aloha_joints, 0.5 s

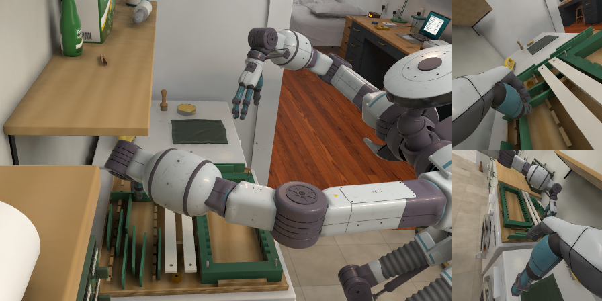R joints 116 88 -55 118 116 -77 -22, 561 -397 193, 0 0 -100, 58 82 0, 119, tips 21 -14 152, 34 130 154, 9 130 155. L joints 127 14 -88 48 130 -67 -65, 937 -79 50, 0 -17 -99, 1 99 -17, 1, tips 21 -49 153, 30 -71 155, 6 -71 154. Torso joints 276. Base. Camera 873 1059 825, -14 -87 -48, -99 12 7
[2.214, 0.239, -1.542, 0.832, 2.276, -1.178, -1.128, 0.01, 0.021, -0.049, 0.153, 0.030, -0.071, 0.155, 0.006, -0.071, 0.154, 2.022, 1.539, -0.957, 2.057, 2.018, -1.351, -0.381, 1.00, 0.021, -0.014, 0.152, 0.034, 0.130, 0.154, 0.009, 0.130, 0.155, 0.276, 0.000, 0.000, 0.000]

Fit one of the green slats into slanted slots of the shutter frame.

[2.231, 0.219, -1.543, 0.789, 2.287, -1.203, -1.137, 0.00, 0.024, -0.071, 0.144, 0.029, -0.054, 0.148, 0.006, -0.063, 0.151, 2.023, 1.539, -0.957, 2.057, 2.018, -1.352, -0.380, 1.00, 0.021, -0.014, 0.152, 0.034, 0.130, 0.154, 0.009, 0.130, 0.155, 0.275, 0.000, 0.000, 0.000]
